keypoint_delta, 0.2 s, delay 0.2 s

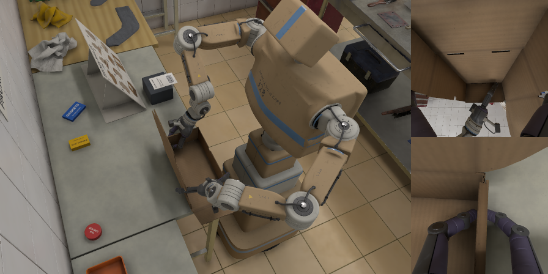R -91 1171 832, -49 84 -23, -42 1 91, 6, tips 0 -10 144, 0 13 146. L 41 1137 641, -22 73 65, -94 2 -34, 126, tips 0 100 127, 0 -101 129. Base. Camera 1189, 4 80 60, 100 -5 0

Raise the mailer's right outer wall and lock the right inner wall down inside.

R500501502497501505503501494t500503499i500496499 L500500500500500500500501500t500500501i500499500 B500500500
